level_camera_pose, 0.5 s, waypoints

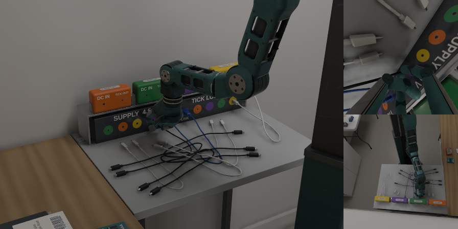R -44 702 1406, -33 74 58, -36 -67 65, 15, tips 0 29 106, 8 4 148, -8 5 148. Base. Camera 1563, 0 43 90, 100 0 0
R489676602467574558464433565015t500500500i500500500m500500500 B500500500

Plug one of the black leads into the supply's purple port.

R487675606466574558464433565020t500500499i482489486m519489486
